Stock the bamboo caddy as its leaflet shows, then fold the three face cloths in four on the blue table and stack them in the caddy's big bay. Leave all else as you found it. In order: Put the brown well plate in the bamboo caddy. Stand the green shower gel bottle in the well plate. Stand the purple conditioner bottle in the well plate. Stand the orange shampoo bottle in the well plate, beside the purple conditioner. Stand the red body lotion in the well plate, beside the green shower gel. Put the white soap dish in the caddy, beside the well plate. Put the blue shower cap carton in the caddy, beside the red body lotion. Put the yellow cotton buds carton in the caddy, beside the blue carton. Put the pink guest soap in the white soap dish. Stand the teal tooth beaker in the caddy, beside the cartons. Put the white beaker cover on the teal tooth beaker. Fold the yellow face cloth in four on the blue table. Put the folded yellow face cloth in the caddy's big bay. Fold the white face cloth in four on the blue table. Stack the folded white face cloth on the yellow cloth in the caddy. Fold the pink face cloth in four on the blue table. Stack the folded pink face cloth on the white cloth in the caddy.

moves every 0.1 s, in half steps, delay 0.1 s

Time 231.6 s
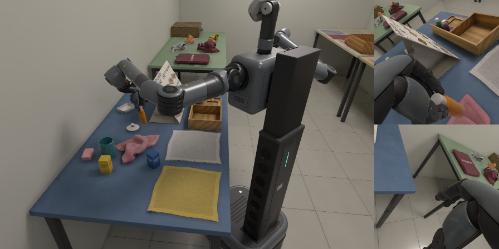C531 R627631667500600501437500578096t517487622i529606623m506607625r482607621e691622584 L441644530515598490462496407014t517471623i525440624m506441624r486458556e483597449

L571498559504528498500
L571498559506526499500
L572500557506526502500e486500519
L570500556506524502500e484502523
L572500557506524502500
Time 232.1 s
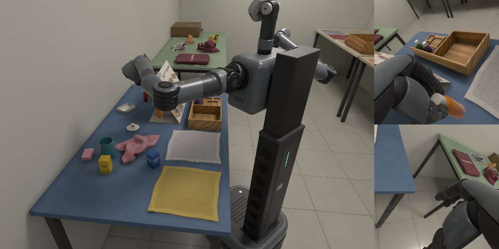C531 R627631667500600501437500578096t517487622i529606623m506607625r482607621e691622584 L461644546513599489439499420014t517471623i525440624m506441624r486458556e479595455

L572502557509524501500
L571502559509524501500
L569502558506522502500
L569502558506524502500
L570502561506524502500
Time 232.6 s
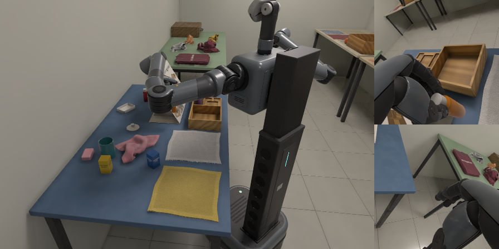C531 R627631667500600501437500578096t517487622i529606623m506607625r482607621e691623584 L480645561509599492423502436014t517471623i525440624m506441624r486458556e473603465

L567502564506524502500
L564502564506524502500
L562504568509524501500
L558504570509522501500
L554504572505512504500
